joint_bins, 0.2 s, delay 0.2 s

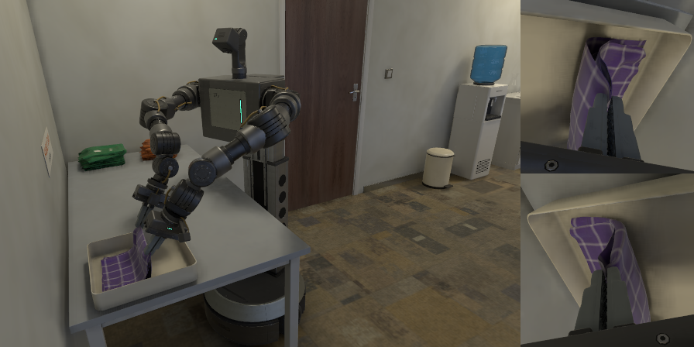R joints 88 -18 -109 54 -66 -25 96, 661 84 893, 58 -4 -81, -74 39 -55, 3. L joints 93 31 -122 67 -25 17 -156, 732 242 892, 40 -44 -81, 79 -28 54, 3. Torso joints 732. Base. Camera 1192 1047 1454, -72 -60 -36, -63 78 -2

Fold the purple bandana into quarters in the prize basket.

127 127 123 130 131 135 133 12 127 129 126 131 125 127 129 13 129 128 128 128
